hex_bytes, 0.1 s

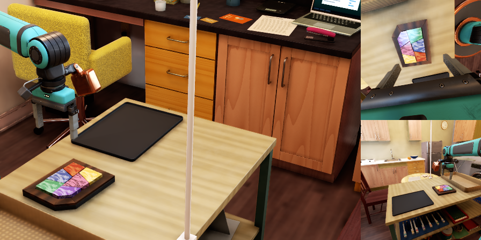R -322 741 1352, 0 100 0, -86 0 51, 110. Camera 1741, 1 46 89, 100 -2 0

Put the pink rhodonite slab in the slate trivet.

done
